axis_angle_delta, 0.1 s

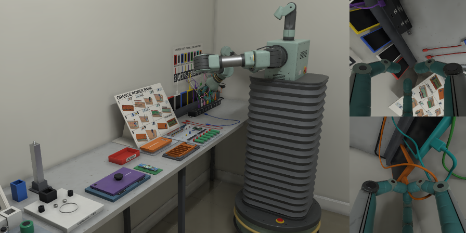R 707 -449 180, 40 -13 -91, 91 9 39, 2, tips 0 -10 131, 7 3 133, -8 4 132. L 496 150 176, 67 0 -74, -74 0 -67, 30, tips 0 23 132, 20 -12 133, -20 -12 132. Base. Camera -541 2008 679, 53 -79 -29, -83 -56 0

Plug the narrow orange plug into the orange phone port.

right position: -0.2 -0.1 -1.2; rotation: -0.15 0.99 -0.03 0.3; gripper: 0.0; thumb: 0.0 0.2 -0.1; index: -0.6 -0.2 -0.3; middle: 0.5 -0.2 -0.3
left position: 0.0 0.0 0.0; gripper: 3.0; thumb: 0.0 -0.1 0.0; index: 0.0 0.0 0.0; middle: -0.1 0.0 0.0
base: 0.0 0.0 0.0
